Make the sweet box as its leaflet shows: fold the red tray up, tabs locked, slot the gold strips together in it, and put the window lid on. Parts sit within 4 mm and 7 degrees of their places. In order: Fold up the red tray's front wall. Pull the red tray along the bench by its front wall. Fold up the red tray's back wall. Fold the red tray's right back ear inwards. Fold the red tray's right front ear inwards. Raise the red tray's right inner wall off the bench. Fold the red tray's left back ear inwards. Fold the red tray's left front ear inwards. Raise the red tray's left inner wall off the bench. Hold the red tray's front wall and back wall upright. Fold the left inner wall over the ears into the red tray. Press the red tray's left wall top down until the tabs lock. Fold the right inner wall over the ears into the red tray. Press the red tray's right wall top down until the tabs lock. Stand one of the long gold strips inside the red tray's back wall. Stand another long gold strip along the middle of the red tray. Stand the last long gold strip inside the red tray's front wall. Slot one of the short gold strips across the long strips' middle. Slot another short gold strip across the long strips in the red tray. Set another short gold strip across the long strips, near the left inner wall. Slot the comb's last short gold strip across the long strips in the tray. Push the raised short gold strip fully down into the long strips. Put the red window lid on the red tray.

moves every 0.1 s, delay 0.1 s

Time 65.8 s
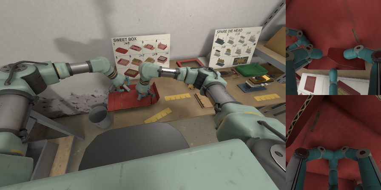C553 R497636347484599498403484483000t500494631i505503632m494503632e574575329 L471627356542591507411542483047t500531632i527484633m473484632e398553303 E490553

L484485473e477486485
L487481462e472480481
L483481450
L484486439
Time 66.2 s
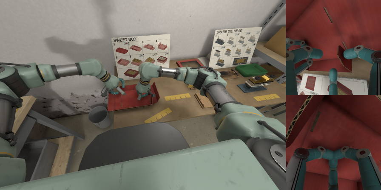C553 R497637347484599498403484483000t500494631i505503632m494503632e574576329 L465623347542590508411543484047t500531632i527484633m473484632e389548296 E490553

L490491431
L503497428
L513501432
L514502451
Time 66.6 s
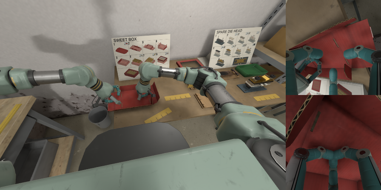C553 R498636348485599498403484483000t500494631i505503632m494503632e574576329 L462620325542590508411543483047t500531632i527484633m473484632e380545287 E490553

hold
L503500491
hold
hold
